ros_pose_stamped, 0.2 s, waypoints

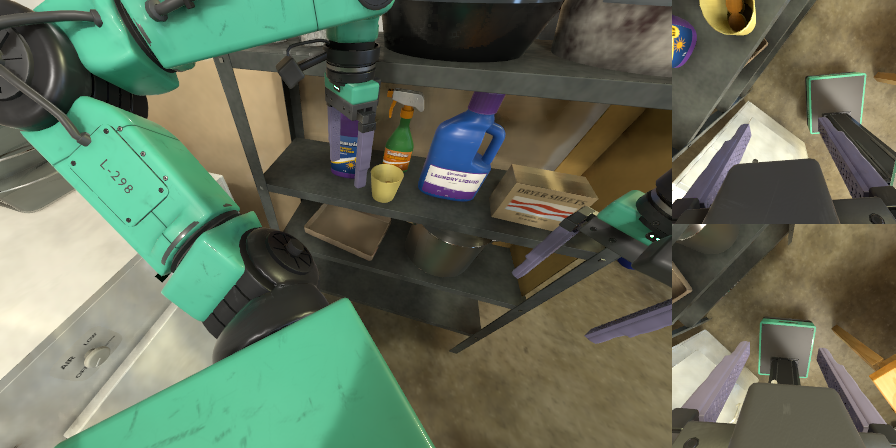R 388 47 448, 0 0 -100, 0 -100 0, 80. L 264 365 489, 0 0 -100, 0 -100 0, 80. Camera 89 71 717, 31 59 -74, 89 -46 0
right_pose: {position: {x: 0.3875, y: 0.0468, z: 0.4476}, orientation: {x: 1.000, y: 0.000, z: -0.001, w: 0.000}}
right_gripper: {position: 0.0800}
left_pose: {position: {x: 0.2642, y: 0.3654, z: 0.4885}, orientation: {x: 1.000, y: 0.000, z: 0.000, w: 0.001}}
left_gripper: {position: 0.0800}

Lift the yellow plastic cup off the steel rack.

right_pose: {position: {x: 0.3873, y: 0.0472, z: 0.4434}, orientation: {x: 1.000, y: 0.000, z: -0.001, w: 0.000}}
left_pose: {position: {x: 0.2640, y: 0.3663, z: 0.4837}, orientation: {x: 1.000, y: 0.000, z: 0.000, w: 0.001}}
